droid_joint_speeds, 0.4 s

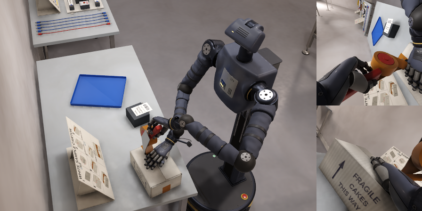R joints 19 15 -59 88 -25 -37 58, 528 44 46, 41 19 -89, 81 37 45, 28, tips 50 106 74, 26 143 96, 4 153 102, -18 145 97, -40 123 85. L joints 73 40 -79 112 54 -42 -22, 562 22 314, 66 -6 -75, 0 100 -8, 15, tips 23 -29 124, 24 -62 125, 4 -56 123, -9 -34 104, -22 -44 104. Torso joints 793. Base. Camera 1057 1021 1648, -33 -62 -71, -89 45 2

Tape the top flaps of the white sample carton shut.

[-0.07, 0.07, -0.02, 0.34, 0.04, -0.24, -0.09, 0.77, 0.008, -0.001, 0.001, 0.001, -0.002, 0.002, 0.000, 0.000, 0.000, 0.000, 0.000, 0.000, 0.000, 0.000, 0.000, 0.03, 0.04, -0.01, -0.01, 0.14, 0.01, -0.10, 1.00, 0.000, 0.000, 0.000, 0.000, 0.000, 0.000, 0.000, 0.000, 0.000, 0.000, 0.000, 0.000, 0.000, 0.000, 0.000, 0.000, 0.000, 0.000, 0.000]
